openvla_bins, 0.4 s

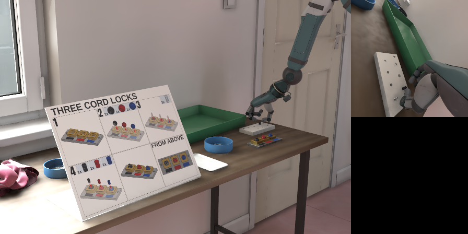R 342 20 1951, 1 90 43, -96 -11 26, 9, tips 17 30 106, 18 64 108, 6 43 74. Base. Camera 563, 0 -96 -27

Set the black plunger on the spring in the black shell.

128 132 129 128 127 127 24 128 128 128 128 128 128 128 128 128 128 128 128
